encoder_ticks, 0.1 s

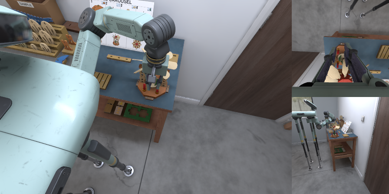R joints -10 109 55 121 54 107 55, 399 -273 1045, 0 0 -100, -4 100 0, 23. Torso joints 608. Base. Camera 48 -323 1541, 50 12 -86, 24 -97 0
1939,3292,2675,3420,2663,3266,2672,23,608,0,0,2048

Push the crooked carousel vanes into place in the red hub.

1938,3290,2675,3418,2666,3269,2677,23,608,0,0,2048
